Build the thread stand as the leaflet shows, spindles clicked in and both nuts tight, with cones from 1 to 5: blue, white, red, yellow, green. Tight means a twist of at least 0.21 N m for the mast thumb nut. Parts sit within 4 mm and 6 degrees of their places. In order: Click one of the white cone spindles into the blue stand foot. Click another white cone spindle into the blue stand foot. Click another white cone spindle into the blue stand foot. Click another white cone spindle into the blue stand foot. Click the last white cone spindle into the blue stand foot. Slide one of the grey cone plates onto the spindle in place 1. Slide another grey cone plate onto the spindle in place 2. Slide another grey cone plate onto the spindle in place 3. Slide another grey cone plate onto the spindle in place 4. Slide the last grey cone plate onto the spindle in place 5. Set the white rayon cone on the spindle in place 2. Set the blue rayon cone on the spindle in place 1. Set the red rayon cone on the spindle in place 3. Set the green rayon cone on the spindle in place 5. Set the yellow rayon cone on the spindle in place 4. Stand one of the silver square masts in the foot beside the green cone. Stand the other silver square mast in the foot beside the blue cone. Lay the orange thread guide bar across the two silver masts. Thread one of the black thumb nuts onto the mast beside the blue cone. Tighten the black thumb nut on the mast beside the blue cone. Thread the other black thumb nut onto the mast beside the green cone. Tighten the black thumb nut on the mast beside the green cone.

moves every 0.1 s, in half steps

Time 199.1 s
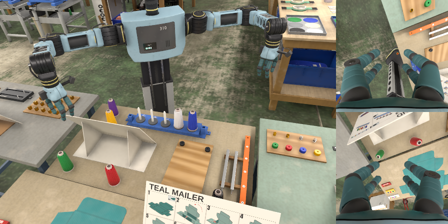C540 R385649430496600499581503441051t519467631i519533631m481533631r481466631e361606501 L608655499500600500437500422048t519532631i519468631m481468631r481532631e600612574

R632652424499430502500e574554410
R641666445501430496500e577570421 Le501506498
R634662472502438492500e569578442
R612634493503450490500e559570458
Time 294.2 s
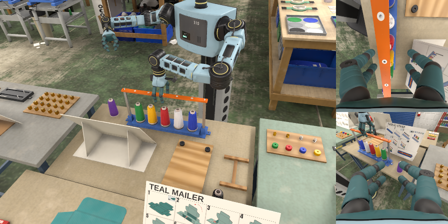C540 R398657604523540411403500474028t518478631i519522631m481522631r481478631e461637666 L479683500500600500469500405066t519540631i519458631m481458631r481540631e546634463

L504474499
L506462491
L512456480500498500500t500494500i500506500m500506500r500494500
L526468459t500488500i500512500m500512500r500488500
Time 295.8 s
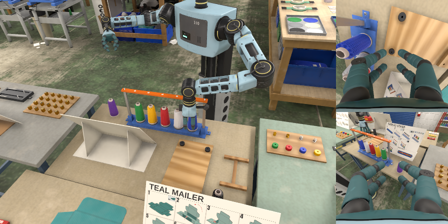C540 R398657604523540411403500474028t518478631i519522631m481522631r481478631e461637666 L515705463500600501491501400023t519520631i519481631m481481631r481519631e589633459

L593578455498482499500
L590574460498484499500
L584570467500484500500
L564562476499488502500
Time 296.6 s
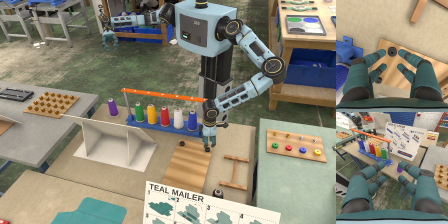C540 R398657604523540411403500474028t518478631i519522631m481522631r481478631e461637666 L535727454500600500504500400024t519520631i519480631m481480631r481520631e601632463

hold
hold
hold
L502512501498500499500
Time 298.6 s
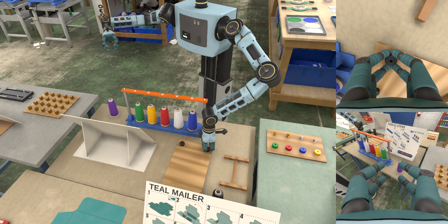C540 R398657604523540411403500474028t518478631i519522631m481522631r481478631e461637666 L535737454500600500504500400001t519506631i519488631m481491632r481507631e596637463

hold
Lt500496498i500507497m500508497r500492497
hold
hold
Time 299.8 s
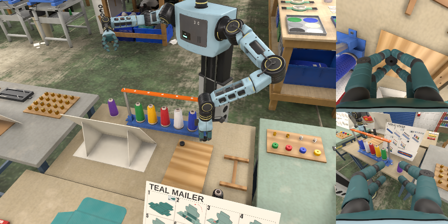C540 R398657604523540411403500474028t518478631i519522631m481522631r481478631e461637666 L530714452500600500501500400000t519505630i519490630m481492631r481505631e600630462

L473378484500506500500
L478376482500506500500
L481376478500506500500
L484376475502506501500
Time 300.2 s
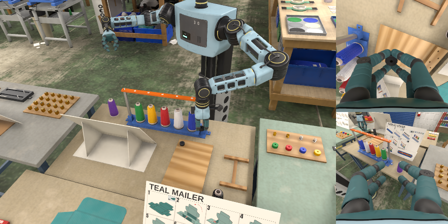C540 R398657604523540411403500474028t518478631i519522631m481522631r481478631e461637666 L525693449500600499498499400000t519505630i519490630m481492631r481505631e600625461

L486378474502506501500
L489382472502506499500
L490398475501506498500
L494418478501506498500
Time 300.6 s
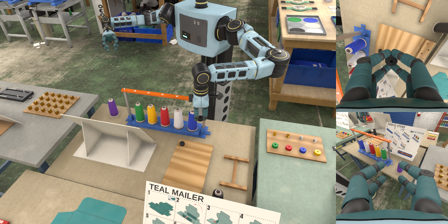C540 R398657604523540411403500474028t518478631i519522631m481522631r481478631e461637666 L523673444500600500495500400000t519505630i519490630m481492631r481505631e599621460

L495450486500504500500
L500476492
hold
hold
hold
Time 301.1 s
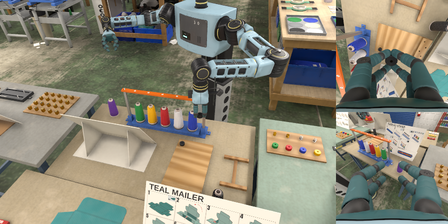C540 R398657604523540411403500474028t518478631i519522631m481522631r481478631e461637666 L523669443500600500493500400000t519505630i519490630m481492631r481505631e597620459

hold
B500495505
B500485515
B500474527
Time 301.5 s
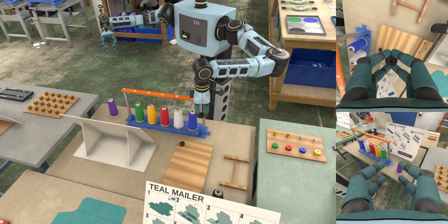C540 R396657602526540412404499472028t518478631i519522631m481522631r481478631e458637666 L525669444500600500496500400000t519505630i519490630m481492631r481505631e598620462

B501464536
B501456545
B502448552
B502443558
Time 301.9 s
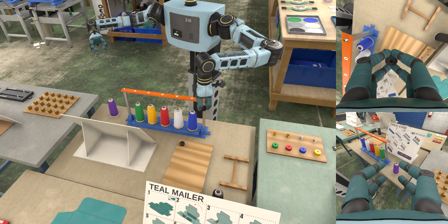C540 R380657596537540416409500459028t518478631i519522631m481522631r481478631e435637666 L528669457500600500509500400000t519505630i519490630m481492631r481505631e599620481

B502439562
B503438564
B503438564
B503440562
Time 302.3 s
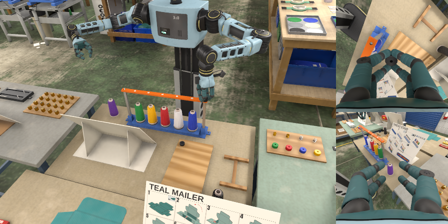C540 R360657583552540425418500443028t518478631i519522631m481522631r481478631e402637662 L532669473500600500528500404000t519505630i519490630m481492631r481505631e597620510

B502444557
B502450551
B501458543
B500467534
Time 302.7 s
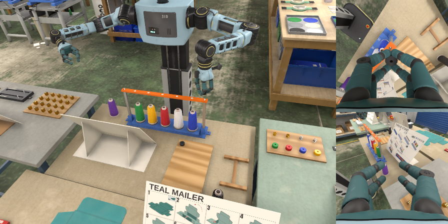C540 R347658570562540433427500432028t518478631i519522631m481522631r481478631e376637654 L532669486500600500541500409000t519505630i519490630m481492631r481505631e592620533

B500477523
B500488512
hold
hold
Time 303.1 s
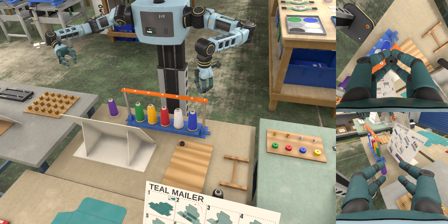C540 R344657567564540435429500430028t518478631i519522631m481522631r481478631e369637652 L532669489500600500544500410000t519505630i519490630m481492631r481505631e589620540

L504500501
hold
hold
hold
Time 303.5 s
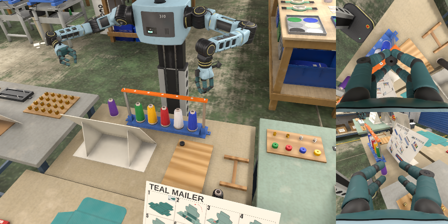C540 R345657567564540435429500430028t518478631i519522631m481522631r481478631e369637652 L532669489500600500544500410000t519505630i519490630m481492631r481505631e589620540

hold
hold
hold
L505502495500502500500
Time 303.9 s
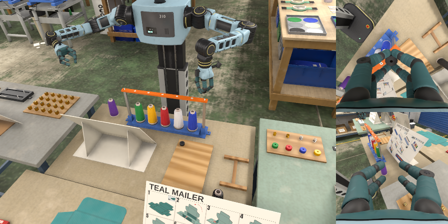C540 R345657567564540435429500430028t518478631i519522631m481522631r481478631e369637652 L533669489500600500544500410000t519505630i519490630m481492631r481505631e589620540

L507508489
L508516488500504500500
L507524489
L505524495
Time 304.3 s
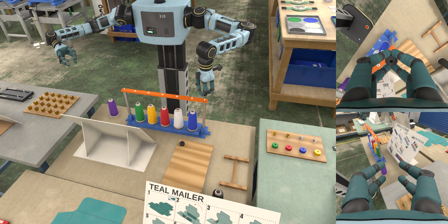C540 R345657567564540435429500430028t518478631i519522631m481522631r481478631e369637652 L533672487500600500542500409000t519505630i519490630m481492631r481505631e589621539

L504522499
hold
hold
hold
hold
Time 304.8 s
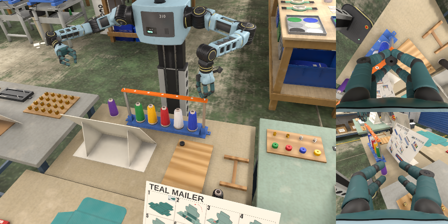C540 R345657567564540435429500430028t518478631i519522631m481522631r481478631e369637652 L534674486500600500542500409000t519505630i519490630m481492631r481505631e589622539

L502502501
L502504501
L502506501
L501508502
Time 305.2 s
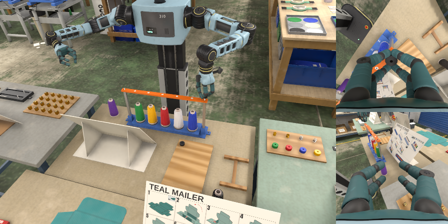C540 R345657567564540435429500430028t518478631i519522631m481522631r481478631e369637652 L534675486500600500542500409000t519505630i519490630m481492631r481505631e589622539

L501508502
L501508502
L502508501
L502508501
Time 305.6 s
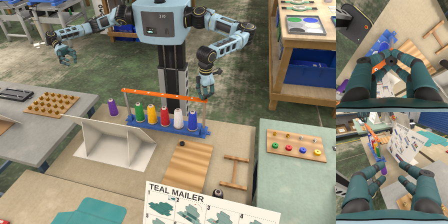C540 R345657567564540435429500430028t518478631i519522631m481522631r481478631e369637652 L534677486500600500542500409000t519505630i519490630m481492631r481505631e589622539

L502510501
L501510502
L501508502
L501508502
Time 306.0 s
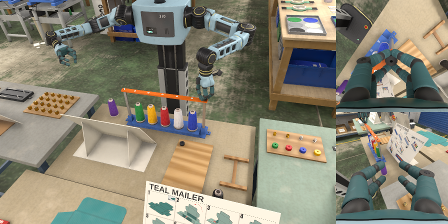C540 R345657567564540435429500430028t518478631i519522631m481522631r481478631e369637652 L534678486500600500542500409000t519505630i519490630m481492631r481505631e589623539

hold
hold
hold
L504502501499542502500t499494498i500510496m500511495r500489495
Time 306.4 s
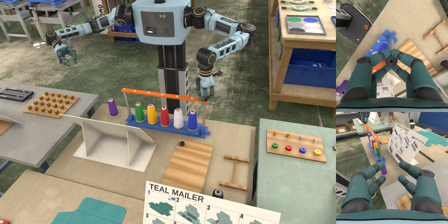C540 R345657567564540435429500430028t518478631i519522631m481522631r481478631e369637652 L534679486500600500541500409000t519505630i519490630m481492631r481505631e589623539

L504502501499586502500t499493497i500512495m500513494r500487494
L504502501500618500500t499493497
L501500502500628500500i500512495r500486493
L501500502498628499500
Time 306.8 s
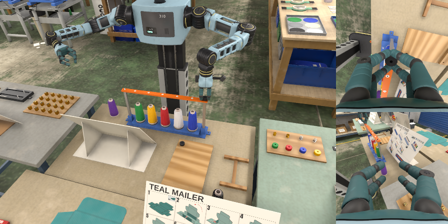C540 R345657567564540435429500430028t518478631i519522631m481522631r481478631e369637652 L534679486500600500475500403000t519503630i519491630m481493631r481505631e589623539

L502500501498630499500
L502500501498628499500
L502500501500628500500
L502500501500628500500
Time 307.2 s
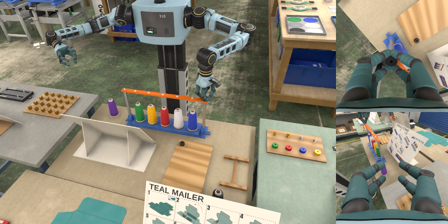C540 R345657567564540435429500430028t518478631i519522631m481522631r481478631e369637652 L534679486500600500415500447000t519503630i519491630m481493631r481505631e589623539

L504500501500630500500
L504500501500630500500
L504500501500630500500e502494501
L502500501500628500500
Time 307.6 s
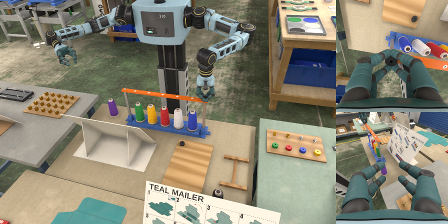C540 R345657567564540435429500430028t518478631i519522631m481522631r481478631e369637652 L534679486500600500403500522000t519503630i519491630m481493631r481505631e589623539

L501500502498628501500
L501500502499628502500
L501500502500630500500
L502500501500630500500
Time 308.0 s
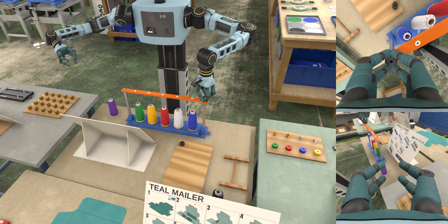C540 R345657567564540435429500430028t518478631i519522631m481522631r481478631e369637652 L534679486500600500446500584000t519503630i519491630m481493631r481505631e589622539

L502500501500628500500
L502500501500628500500
L502500501500628500500
L502500501500630500500
